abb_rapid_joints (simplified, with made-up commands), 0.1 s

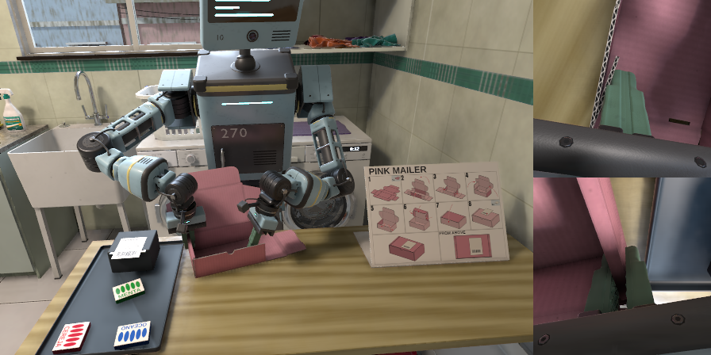R joints 88 44 -93 110 76 -83 51, 395 -202 822, -14 -3 -99, 27 -96 -1, 9. L joints 53 12 -49 101 42 -90 -17, 447 -9 834, 11 -37 -92, -96 -28 0, 0. Torso joints 460. Base. Camera 1301 -10 1440, -91 6 -40, 7 100 -2
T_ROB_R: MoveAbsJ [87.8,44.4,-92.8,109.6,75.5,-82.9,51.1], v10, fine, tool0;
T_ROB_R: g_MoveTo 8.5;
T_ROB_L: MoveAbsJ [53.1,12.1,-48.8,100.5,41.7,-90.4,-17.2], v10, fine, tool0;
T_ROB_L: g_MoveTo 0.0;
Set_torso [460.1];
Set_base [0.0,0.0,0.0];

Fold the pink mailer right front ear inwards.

T_ROB_R: MoveAbsJ [87.6,44.1,-93.1,109.2,75.6,-82.7,50.1], v30, fine, tool0;
T_ROB_R: g_MoveTo 5.2;
T_ROB_L: MoveAbsJ [53.1,12.2,-48.8,100.7,41.7,-90.2,-17.2], v10, fine, tool0;
T_ROB_L: g_MoveTo 1.4;
Set_base [0.0,0.1,0.0];
